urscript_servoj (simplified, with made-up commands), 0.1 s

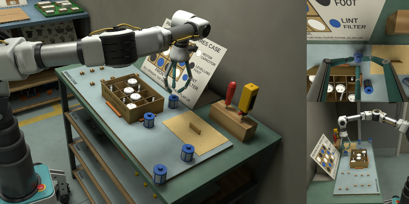R joints 110 33 -113 59 -72 86 -48, 690 -225 106, -1 0 -100, -35 -94 0, 28, tips 0 -20 199, 17 10 199, -17 10 200. Torso joints 299. Base. Camera 111 -1102 764, 39 72 -57, 90 -44 7
servoj([1.9267, 0.5824, -1.9648, 1.0271, -1.2485, 1.4959, -0.8300])
rq_move(215)
set_thumb([0.000, -0.020, 0.199])
set_index([0.017, 0.010, 0.199])
set_middle([-0.017, 0.010, 0.200])
set_torso([0.299])
set_base([0.000, 0.000, 0.0000])

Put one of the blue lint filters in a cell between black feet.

servoj([1.9241, 0.5842, -1.9663, 1.0307, -1.2549, 1.4871, -0.8270])
set_middle([-0.018, 0.010, 0.200])
